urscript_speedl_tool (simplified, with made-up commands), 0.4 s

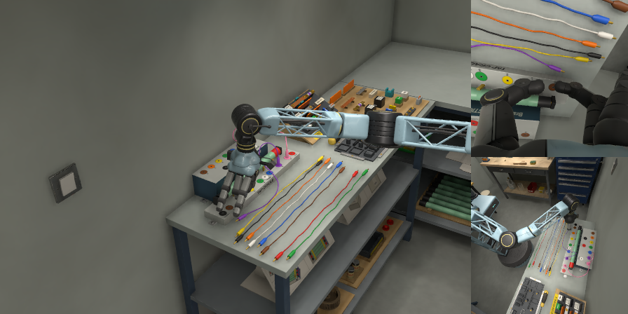R -37 1007 1392, -8 100 -2, -45 -5 -89, 17, tips 0 -21 157, 30 125 157, 0 19 160, -30 124 157. Base. Camera 1099, -4 52 85, 100 7 0

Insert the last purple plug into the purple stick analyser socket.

speedl(in_tool([0.000, 0.016, 0.070, -0.06, 0.08, 0.47]), a=5)
rq_move(227)
set_thumb([0.000, 0.000, 0.000])
set_index([0.000, 0.000, 0.000])
set_middle([0.000, 0.000, 0.000])
set_ring([0.000, 0.000, 0.000])
set_base([0.000, 0.000, 0.000])
